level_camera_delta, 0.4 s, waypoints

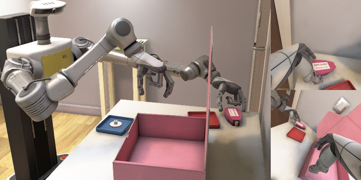R 53 385 1012, 0 100 -2, 97 0 -26, 67, tips 12 10 134, 25 93 135, 6 92 135, -11 43 71. L 370 518 1157, -8 67 -74, -100 -4 7, 47, tips 11 -8 134, 16 -94 136, 7 -47 81, -11 -44 71. Base. Camera 551, -1 35 94, 100 3 0

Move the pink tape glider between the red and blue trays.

R500499501500500500499t499499500i500500500m500500500r500500500 L500507500500501500501t500500500i500501500m500500499r500500500 B500500500
